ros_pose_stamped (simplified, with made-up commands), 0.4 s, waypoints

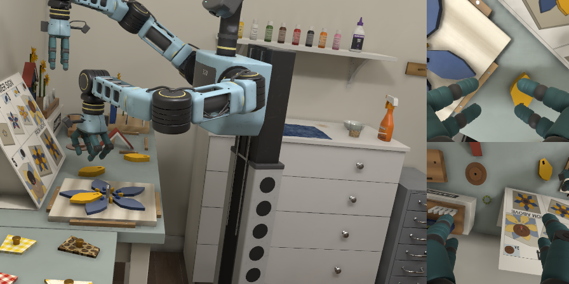R 545 -163 1152, 0 0 -100, 0 100 0, 112, tips 19 -66 131, 19 66 131, -19 66 131, -19 -66 131. L 463 88 921, 0 0 -100, 44 -90 0, 42, tips 18 29 113, 19 -29 113, -19 -28 113, -19 29 113. Base. Camera 632 1396 1355, -37 -89 -26, -93 35 12
right_pose: {position: {x: 0.5453, y: -0.1626, z: 1.1523}, orientation: {x: 0.000, y: -1.000, z: 0.001, w: 0.001}}
right_gripper: {position: 0.1117}
right_thumb: {thumb_x: 0.0186, thumb_y: -0.0658, thumb_z: 0.1312}
right_index: {index_x: 0.0186, index_y: 0.0657, index_z: 0.1312}
right_middle: {middle_x: -0.0186, middle_y: 0.0657, middle_z: 0.1312}
right_ring: {ring_x: -0.0186, ring_y: -0.0657, ring_z: 0.1312}
left_pose: {position: {x: 0.4629, y: 0.0878, z: 0.9208}, orientation: {x: -0.974, y: -0.226, z: -0.002, w: 0.001}}
left_gripper: {position: 0.0415}
left_thumb: {thumb_x: 0.0185, thumb_y: 0.0287, thumb_z: 0.1129}
left_index: {index_x: 0.0186, index_y: -0.0290, index_z: 0.1132}
left_middle: {middle_x: -0.0186, middle_y: -0.0284, middle_z: 0.1127}
left_ring: {ring_x: -0.0186, ring_y: 0.0286, ring_z: 0.1130}
base: {forward: 0.0000, left: 0.0000, turn_left: 0.000}

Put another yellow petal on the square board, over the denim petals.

right_pose: {position: {x: 0.5455, y: -0.1633, z: 1.1521}, orientation: {x: 0.000, y: -1.000, z: 0.000, w: 0.001}}
left_pose: {position: {x: 0.4521, y: 0.0247, z: 0.8809}, orientation: {x: -0.972, y: -0.236, z: -0.002, w: -0.002}}
left_gripper: {position: 0.0417}
left_thumb: {thumb_x: 0.0185, thumb_y: 0.0292, thumb_z: 0.1132}
left_index: {index_x: 0.0186, index_y: -0.0291, index_z: 0.1133}
left_middle: {middle_x: -0.0186, middle_y: -0.0285, middle_z: 0.1126}
left_ring: {ring_x: -0.0186, ring_y: 0.0289, ring_z: 0.1133}
